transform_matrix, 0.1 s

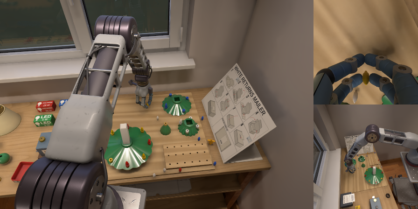R 855 -17 71, 1 -1 -100, 93 -38 1, 0, tips 19 -8 146, 18 5 146, -18 12 147, -18 -12 147. Base. Camera 68 -199 908, 68 10 -73, 12 -99 -2
matrix: 0.377 0.926 0.005 0.855 0.926 -0.377 -0.006 -0.017 -0.004 0.007 -1.000 0.071; gripper: 0.000; thumb: 0.019 -0.008 0.146; index: 0.018 0.005 0.146; middle: -0.018 0.012 0.147; ring: -0.018 -0.012 0.147
base: 0.000 0.000 0.000

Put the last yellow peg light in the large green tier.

matrix: 0.219 0.976 -0.006 0.813 0.976 -0.219 -0.004 0.019 -0.005 -0.005 -1.000 0.090; thumb: 0.019 -0.005 0.145; index: 0.018 0.000 0.144; middle: -0.018 0.005 0.144; ring: -0.018 -0.005 0.144
